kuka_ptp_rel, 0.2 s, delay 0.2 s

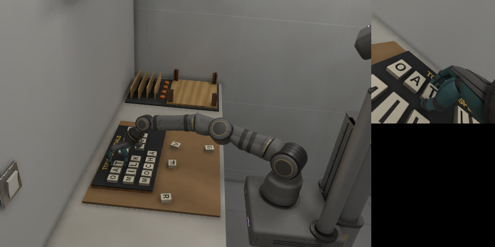R joints 31 80 46 31 -26 44 -17, 703 -138 45, 0 18 -98, 100 2 0, 40, tips 13 13 105, 17 66 105, 3 66 105. Torso joints 574. Base. Camera 389 966 939, 3 -86 -52, -99 -8 6

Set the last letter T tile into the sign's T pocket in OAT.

PTP_REL {A1 4.14, A2 -5.63, A3 1.76, A4 8.58, A5 -1.91, A6 -0.94, A7 3.10}
GRIP(65.1)
SET_index({index_x 0.0, index_y -1.2, index_z 0.1})
SET_middle({middle_x 0.0, middle_y -2.6, middle_z -0.1})
